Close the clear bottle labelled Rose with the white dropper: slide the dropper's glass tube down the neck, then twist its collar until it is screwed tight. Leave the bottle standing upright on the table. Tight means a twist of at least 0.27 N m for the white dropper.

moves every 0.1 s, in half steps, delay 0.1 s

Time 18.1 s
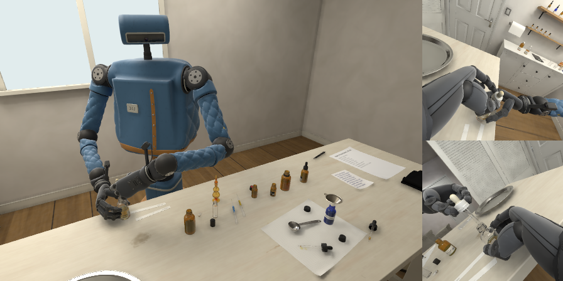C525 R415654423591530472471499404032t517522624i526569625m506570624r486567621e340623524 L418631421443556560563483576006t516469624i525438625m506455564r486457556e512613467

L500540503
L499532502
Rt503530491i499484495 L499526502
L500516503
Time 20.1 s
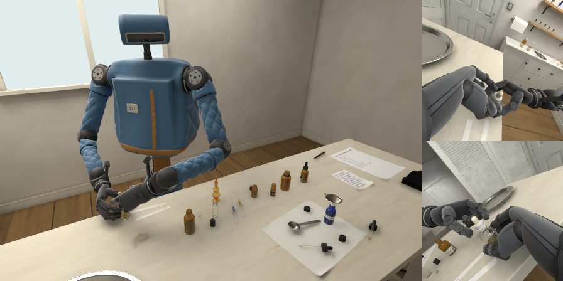C525 R415654423591530472471499404031t517522624i526569625m506570624r486567621e340623524 L418642421443556561563482575020t516479624i526428625m506457571r487458561e510615470

Lt500525500i502477501m500478544r500501503
Lt501528499i503471497m500445549r500501504
Lt501521498m500445533r500501504
Lt500513497i501488497m500461511r500501503
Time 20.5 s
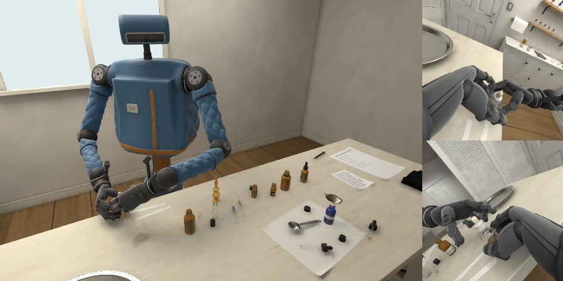C525 R415654423591530472471499404031t518522624i526569625m506570624r486567621e340623524 L418642421443556561563482575085t517507624i529398625m506414624r487459565e510615470

Lm500479500
Lt500503499
hold
Lm500498500
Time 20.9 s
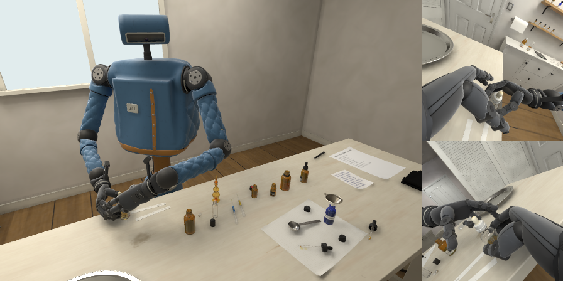C525 R415654423591530472471499404031t518522624i526569625m506570624r486567621e340623524 L418642421443556561563482575096t517513622i529394623m506393624r487460567e510615470

hold
L499498502498500499500t500488501i499505501m500507500
L499496502495502496500t500483502i499511501m500513500
L498494503489502494500t500484501i499512501m500512500
L498496503485502490500t500487500i499512500m500513500
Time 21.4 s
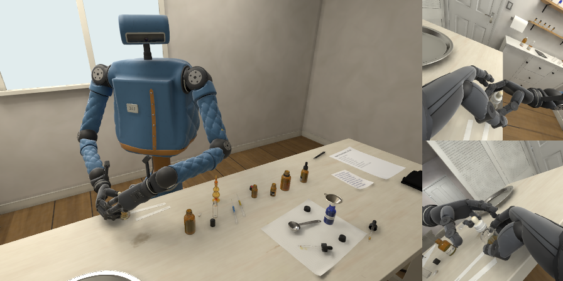C525 R415654423591530472471499404031t518522624i526569625m506570624r486567621e340623524 L418642420445560559563483576078t517498624i528404625m506404624r487460567e510615469

L498496506481504485500t500488500i499512500m500512500
L495494506478506483500t500488500i499512500m500512500
L495494506475508480500t500489500i499512500m500512500
L495494506475506480500t500490500i499512500m500512500
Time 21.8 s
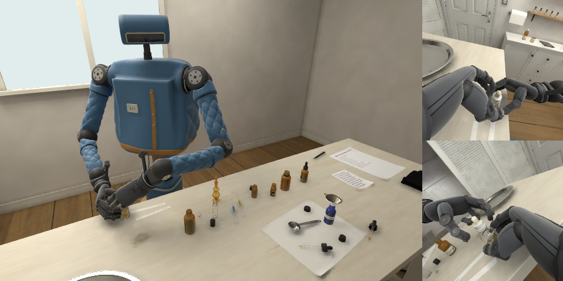C525 R415654423591530472471499404031t518522624i526569625m506570624r486567621e340623524 L417642421456575550565488575050t517485624i527418625m506418624r487460567e511613467

L495494506475506480500t500496500i499508500m500508500
L494494508475506480500t500496499i500503499m500503499r500500499
L492494507474506482500t500501500i500502500m500501500r500501500
L494496508474508482500t500498500i500503500m500504500r500501500
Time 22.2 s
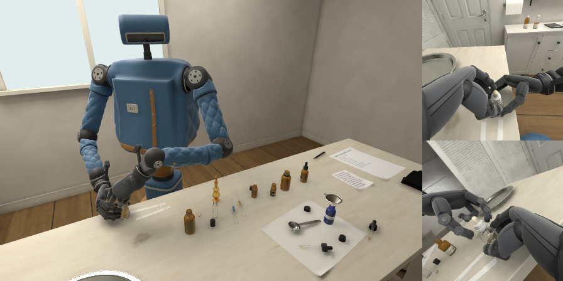C525 R415654423591530472471499404031t518522624i526569625m506570624r486567621e340623524 L416642422471589535567493574037t517479623i526426624m506426624r487460566e511612465

L494496508476508482500t500495500m500503500r500500499
L495496506475506480500t501483497i499509499m500508498r500500497
L494496508475506480500t500499500i500501500m500501500r500499500
L494498508475506480500t500494498i500504499m500504499r500499500
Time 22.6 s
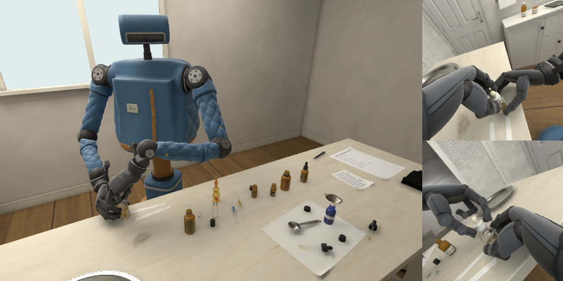C525 R414654423591530472471499404031t518522624i526569625m506570624r486567621e340623524 L416642422486597518570497572022t517471622i525433624m506432623r487460565e509611463

L495496506475506483500t499507501i500497500m500498501r500500502
L495496506480506484500t500506501m500498501
L495498506484504488500t500508502i500497501
L496498505489502491500t500503501
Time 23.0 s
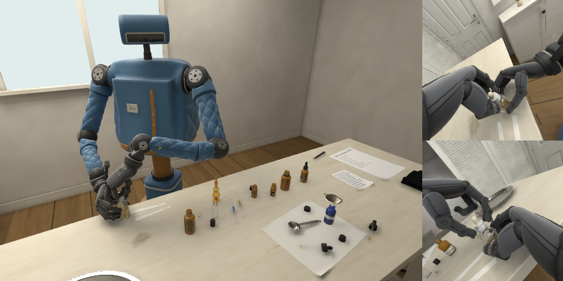C525 R415654423591530472471499404031t518522624i526569625m506570624r486567621e340623524 L415642423498600502572500569032t517478624i526430624m506430624r487460567e506611462

L500498503494502495500t500499500
hold
hold
hold
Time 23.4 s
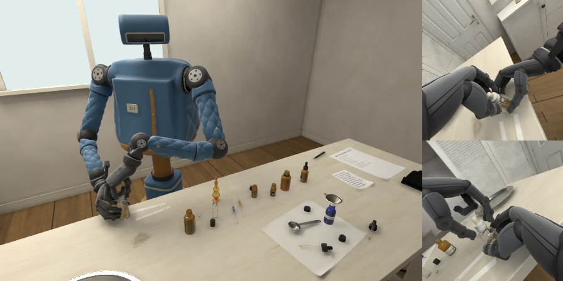C525 R415654423591530472471499404031t518522624i526569625m506570624r486567621e340623524 L415642423500600499573500569032t517477624i526429625m506429624r487460567e506611462

Lt500495500i499506500m500505500
hold
Lt500495500i499506500m500505500
Lt500496500i499506500m500505500
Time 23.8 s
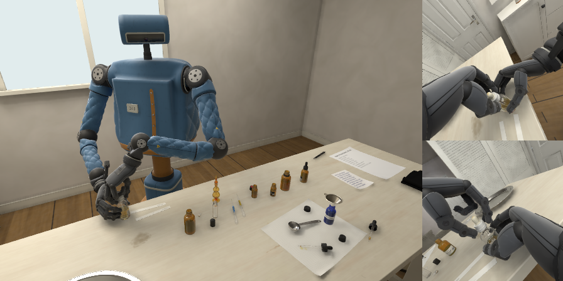C525 R415654423591530472471499404031t518522624i526569625m506570624r486567621e340623524 L415642423500600500573500569023t517473624i525435625m506434625r487460567e506611462

Lt500500499i500502500m500502500
Lt500496499i500502499m500501499r500500499
Lt500494498i500503498m500501499r500500497
Li500503499
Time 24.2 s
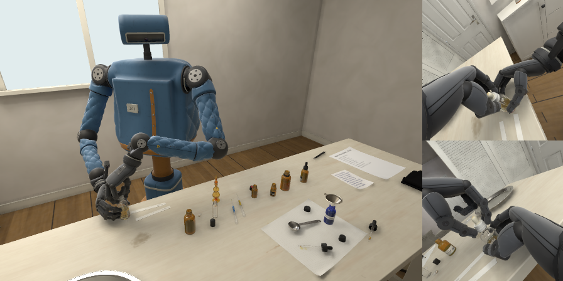C525 R415654423591530472471499404031t518522624i526569625m506570624r486567621e340623524 L415642423500600500573500569020t517472623i525436625m506437624r487460566e506611462

Lt501493499i500504499r500500497
L499496502t501494499m500501500r500500497
Lr500500497
Lr500500497
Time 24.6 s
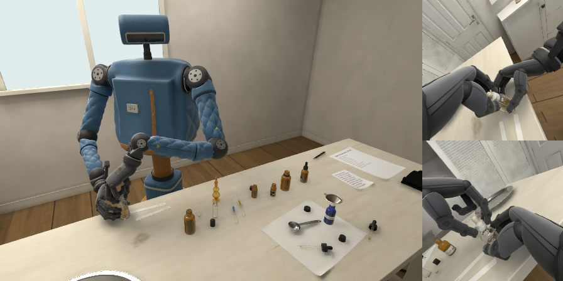C525 R415654423591530472471499404031t518522624i526569625m506570624r486567621e340623524 L415642423500600500573500569018t517472623i525436625m506437624r487460562e506611462

hold
L499498502500510500500
L499498502500530500500r500499498
L502498501500554500500
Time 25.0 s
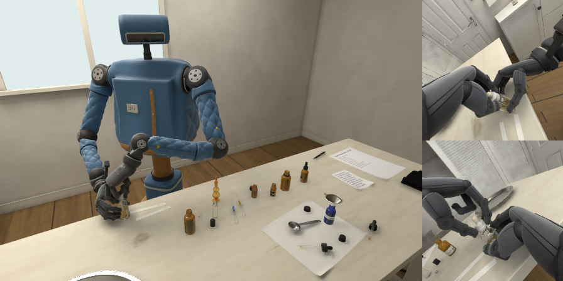C525 R414654423591530472471499404031t518522624i526569625m506570624r486567621e340623524 L415642423501600500580500560018t517472623i525436625m506438624r487460559e507609461

L502498501500578500500
L502498501500588500500r500499499
Rt501530491 L500498503502590501500
L500498503503590500500
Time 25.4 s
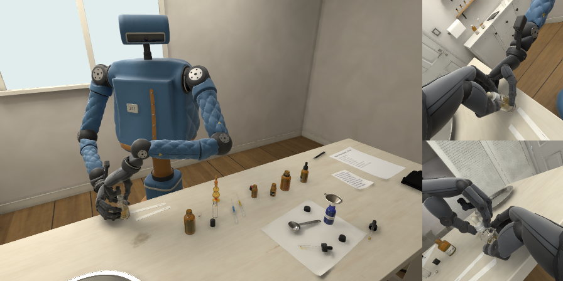C525 R415654423591530472471499404031t518522624i526569625m506570624r486567621e340623524 L415642423501600499600500501018t517471623i525436625m506438624r487458558e508600453

L500498503501592498500
L500498503500596500500
L500498503500598500500
L500498503501598498500e411462468
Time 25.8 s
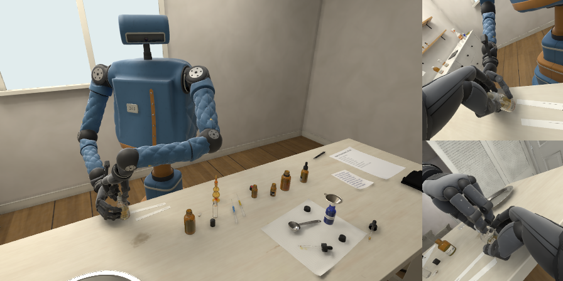C525 R415654423591530472471499404031t517522624i526569625m506570624r486567621e340623524 L416642423500600499576500435018t517471623i525436625m506438624r487458558e495594445

L500498503501598498500
L502498501500598500500e404456480
L502498501498598499500
L502498501498590499500e414454493
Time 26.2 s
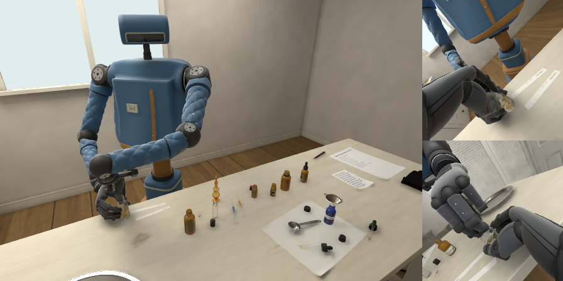C525 R415654423591530472471499404031t517522624i526569625m506570624r486567621e340623524 L416642423500600500510500401018t517471623i525436625m506437624r487458558e474585441

L502496501500572497500
L502496501498550499500t500497499i500503499e457468497
L502498501500524500500t500499500i500501500
Lt500501500i500499500m500499500
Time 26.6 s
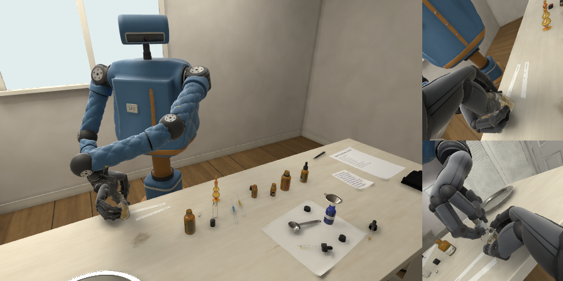C525 R415654423591530472471499404031t517522624i526569625m506570624r486567621e340623524 L416642422500600500471500404019t517471623i525436625m506437624r487458558e465579440

Lt500502500i500498500m500498500
Lt500502500i500498500m500497500
Lt500503500i500497500m500497500
Lm500497500
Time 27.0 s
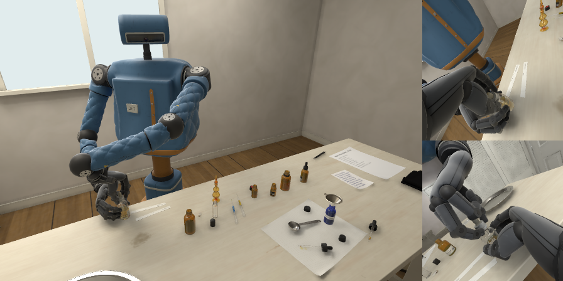C525 R415654423591530472471499404031t517522624i526569625m506570624r486567621e340623524 L416642422500600500471500404023t517474623i525433625m506434624r487458558e465578440

hold
Li500498500m500498500r500500501
L500496503t500501500r500501505
L500496503500494500500m500498500
L500498503499476502500r500501506
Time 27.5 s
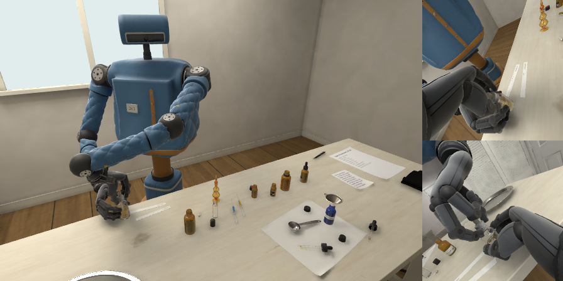C525 R415654423591530472471499404031t517522624i526569625m506570624r486567621e340623524 L416642422500600500473500404028t517475623i526430625m506431624r487459561e465579440

L502500504499452502500r500501505
L503498502500428500500
L502496501500410500500r500500502
L500498503500404500500e594520500
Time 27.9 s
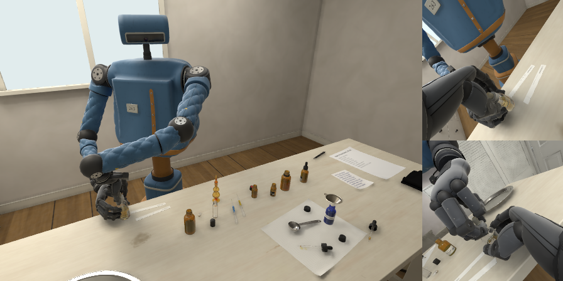C525 R415654423591530472471499404031t517522624i526569625m506570624r486567621e340623524 L415642422501600499525499403029t517476623i526430625m506430624r487460566e479583439

L500498503499404502500
L500498503499404502500
L500496503500404503500
L500496503500408503500
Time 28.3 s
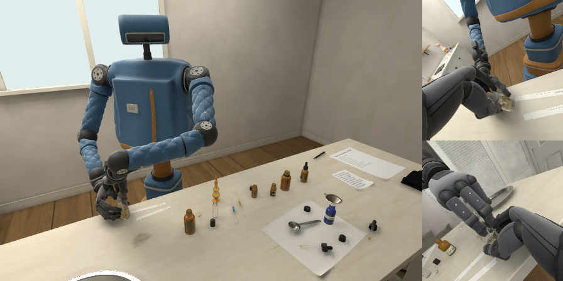C525 R415654423591530472471499404031t517522624i526569625m506570624r486567621e340623524 L415642423501600500583499445029t517476623i526430625m506430624r487460567e500587442

L500498503499414502500
L498498503499416502500e551524529
L496498505500416503500e528558545
L498498503500414503500e507582559
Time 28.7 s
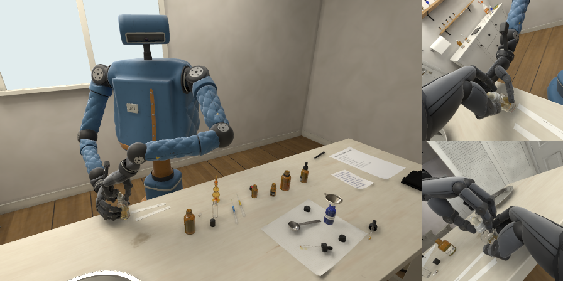C525 R415654423591530472471499404031t517522624i526569625m506570624r486567621e340623524 L415642423500600500600500507029t517476623i526430625m506430624r487460567e511594449

L499498502500410500500e491576557
L500498500498418499500
L500498500498434499500
L499498502500458500500
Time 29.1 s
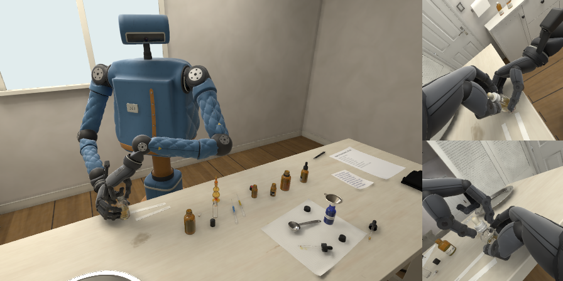C525 R415654423591530472471499404031t517522624i526569625m506570624r486567621e340623524 L415642422500600500578500563029t517476623i526430625m506430624r487460567e508606458

L499498502500482500500
hold
hold
Lt500496501i499506500m500504501
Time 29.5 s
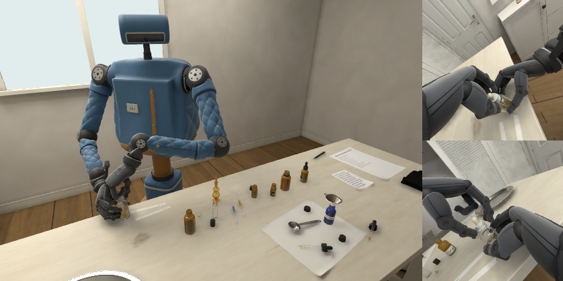C525 R415654423591530472471499404031t517522624i526569625m506570624r486567621e340623524 L415642422500600500572500569029t517476623i526430625m506430624r487460567e507608459

L500498503t500496501
Lt500495500i499506500m500504500
Lt500501500i500505500m500506500
Lt500495498i500502499m500502499
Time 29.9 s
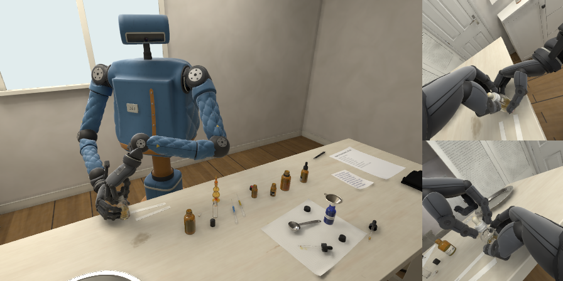C525 R415654423591530472471499404031t517522624i526569625m506570624r486567621e340623524 L415642423500600500573500569021t517473624i525437625m506435625r487460567e507608459

Lt500491498i500503499m500502499r500500497
Lt500492498i500501499
Lt501493499i500503500r500500497
Li500503499m500501500r500500497
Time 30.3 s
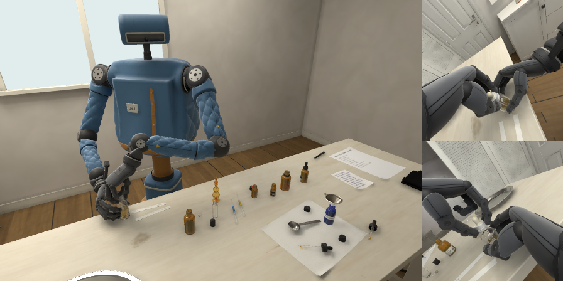C525 R414654423591530472471499404031t517522624i526569625m506570624r486567621e340623524 L415642423500600500573500569018t517471623i525437625m506437624r487460564e507608459

Li500504499r500500497
Lt501493499r500500497
L500498500500512500500r500500497
L500498500500532500500r500499498
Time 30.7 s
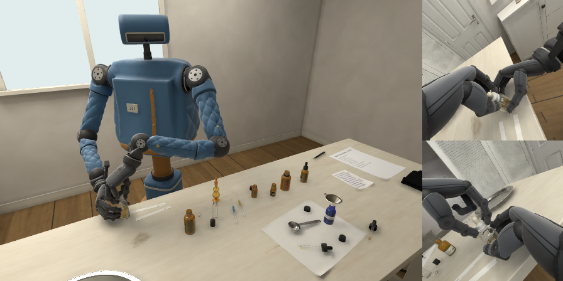C525 R414654423591530472471499404031t517522624i526569625m506570624r486567621e340623524 L415642423500600500575500566018t517471624i525437625m506437624r487460560e508607459

Rt503530491 L500500500500554500500
L500500503500574500500
L500500503500584500500t500493498r500499499
L500500503500586500500e492450458
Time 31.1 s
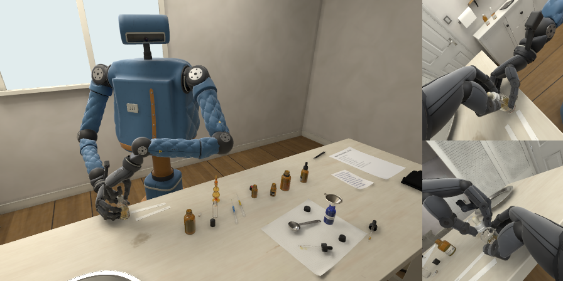C525 R415654423591530472471499404031t518522624i526569625m506570624r486567621e340623524 L415642423501600500598499520018t517471624i525437625m506438624r487459559e510599453

L500498503500586500500e480440451
L502498501502586501500
L502500501502588501500
L500500503500592500500
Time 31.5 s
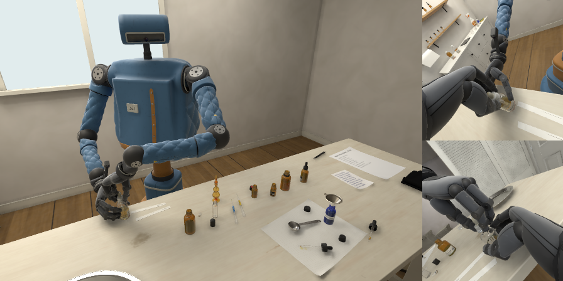C525 R415654423591530472471499404031t518522624i526569625m506570624r486567621e340623524 L416642422500600499590500456017t517470623i525436625m506437624r487458558e502591445

L500498503501596498500
L500498503501598498500
L500498503500600500500
L500498503498600499500e396464490
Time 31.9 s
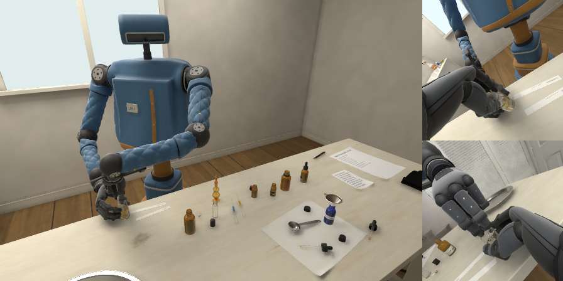C525 R415654423591530472471499404031t518522624i526569625m506570624r486567621e340623524 L416642422499600500536500407018t517470623i525436625m506437624r487458558e482586441

L502498501500596497500
L502498501500580497500
L502498501498560499500t500496499m500502499
L502498501498534499500t500498500i500502500m500501500
